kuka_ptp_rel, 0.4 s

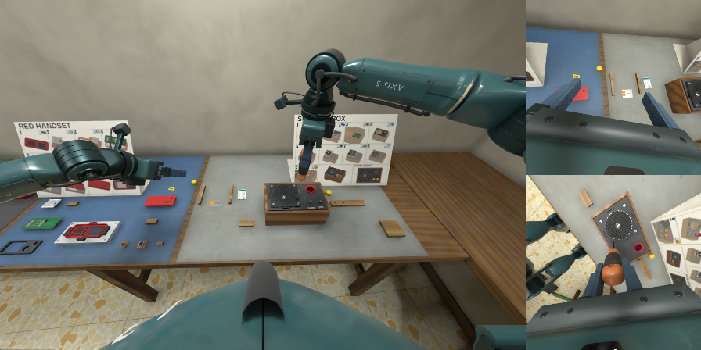R joints 102 30 -93 91 -79 92 -14, 485 -114 281, -1 2 -100, 96 -27 -1, 31. L joints 84 77 -93 120 -122 46 42, 509 297 217, 68 -19 -71, -25 -97 3, 110. Torso joints 438. Base. Head 0 43. Camera 112 0 570, 73 0 -68, 0 -100 0

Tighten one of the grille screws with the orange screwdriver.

R: PTP_REL {A1 -1.10, A2 1.09, A3 -0.57, A4 1.17, A5 -1.03, A6 -1.11, A7 -0.07}
R: GRIP(21.6)
